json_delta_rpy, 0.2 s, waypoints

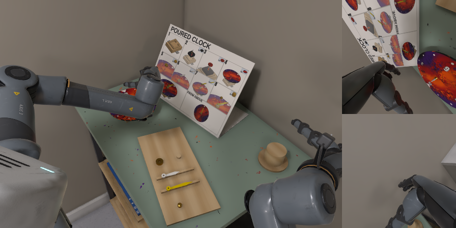R 636 -27 353, 67 73 -16, 70 -68 -21, 96, tips 17 -13 122, 29 106 123, 6 107 125, -18 107 121. L 566 590 176, -15 92 -37, -99 -11 12, 61, tips 17 6 124, 28 -99 125, 6 -44 75, -13 -40 67. Camera 129 -144 783, 46 57 -68, 77 -63 -1

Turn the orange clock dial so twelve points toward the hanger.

{"right": {"position": {"x": -0.1, "y": 0.1, "z": 0.0}, "thumb": {"thumb_x": 0.0, "thumb_y": 0.1, "thumb_z": 0.0}}, "left": {"position": {"x": 3.4, "y": 5.0, "z": -1.3}, "rotation": {"roll": -7.3, "pitch": -8.3, "yaw": 8.5}, "thumb": {"thumb_x": -0.1, "thumb_y": 0.8, "thumb_z": -0.3}, "index": {"index_x": -0.4, "index_y": -0.1, "index_z": 0.0}, "middle": {"middle_x": 0.0, "middle_y": -0.1, "middle_z": 0.5}, "ring": {"ring_x": 0.2, "ring_y": 0.4, "ring_z": -0.4}}}
